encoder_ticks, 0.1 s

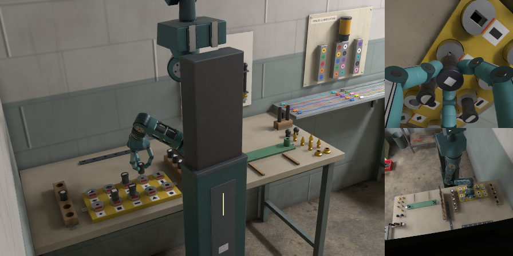R joints -54 -18 138 -32 -94 -134, 250 136 99, -1 0 -100, -100 4 1, 23, tips 0 -18 152, 18 10 152, -18 10 152. Torso joints 731. Base. Camera -1204 762 990, 77 -48 -42, -54 -84 -3
1438,1842,3620,1688,974,524,23,0,-18,152,18,10,152,-18,10,152,731,0,0,2048

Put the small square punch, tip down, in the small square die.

1456,1843,3617,1710,980,514,8,0,7,138,-10,-7,132,10,-8,132,731,0,0,2048
